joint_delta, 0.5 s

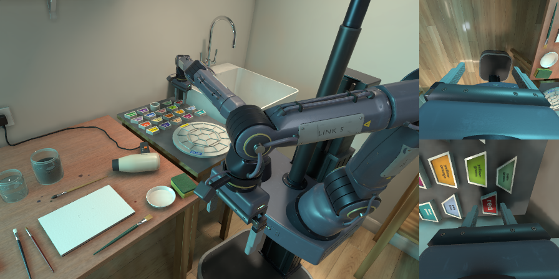R joints 92 59 -44 28 45 78 -125, -66 -834 39, -1 -5 -100, 24 -97 5, 50. L joints -26 18 -3 92 -18 78 27, 427 126 279, 0 0 -100, 0 -100 0, 110. Torso joints 457. Base. Camera 715 363 720, -55 -63 -55, -79 60 10

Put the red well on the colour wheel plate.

R501517505496501482502484
